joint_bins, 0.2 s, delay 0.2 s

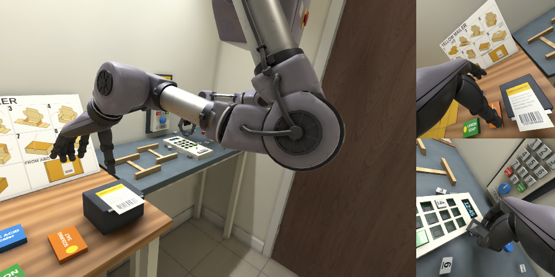R joints -8 29 91 44 -49 -26, 419 -414 60, -2 -1 -100, 94 35 -2, 29, tips 15 24 124, 22 68 125, 5 68 125, -12 41 59, -27 38 54. L joints -42 13 139 3 -60 12, 259 300 188, 0 0 -100, -100 0 0, 96, tips 15 12 123, 26 -105 124, 5 -106 125, -16 -106 122, -40 -102 103. Torso joints 698. Base. Camera -161 618 443, 38 -87 -32, -89 -43 13

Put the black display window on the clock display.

134 105 120 80 126 169 37 128 128 128 128 128 128 128 128 128 128 128 128 128 128 128 128 128 128 128 128 128 255 128 128 128 128 128 128 128 128 128 128 128 128 128 128 128 128 128 128 128
